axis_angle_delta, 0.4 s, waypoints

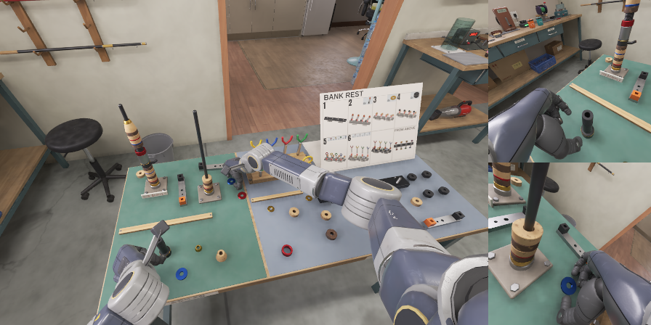R 655 -83 -3, -5 13 -99, 94 34 0, 24, tips 16 20 106, 17 74 107, 6 44 74, -10 40 66, -22 39 59. L 395 168 74, 41 -24 -88, -50 -87 0, 27, tips 15 -18 124, 15 -76 125, 7 -43 74, -10 -40 66, -22 -39 59. Base. Head -12 45. Camera 113 -17 651, 69 -15 -71, -21 -98 0

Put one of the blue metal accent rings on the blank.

right position: 0.0 0.0 -0.1; rotation: -0.44 -0.81 0.38 0.1; gripper: 1.8; thumb: 0.0 0.4 0.0; index: 0.0 -0.5 0.0; middle: 0.0 0.0 -0.1; ring: 0.0 0.0 0.0; little: 0.0 0.0 0.0
left position: 0.0 0.0 0.0; gripper: 2.7; thumb: 0.0 0.0 0.0; index: 0.0 0.0 0.0; middle: 0.0 0.0 -0.1; ring: 0.0 0.0 0.0; little: 0.0 0.0 0.0
base: 0.0 0.0 0.0
